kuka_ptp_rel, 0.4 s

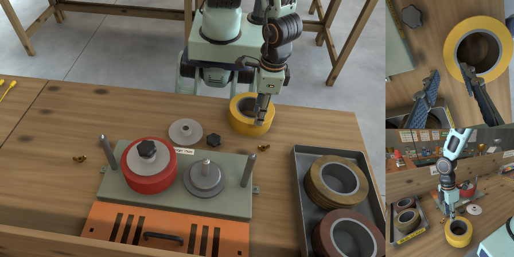R joints -6 16 23 137 -13 28 -50, 316 152 109, 1 1 -100, -100 -1 -1, 44. Torso joints 388. Base. Camera 909 30 729, -63 -9 -77, -15 99 1

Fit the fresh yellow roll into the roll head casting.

PTP_REL {A1 1.63, A2 -1.40, A3 -0.14, A4 2.38, A5 0.45, A6 -1.33, A7 -1.67}
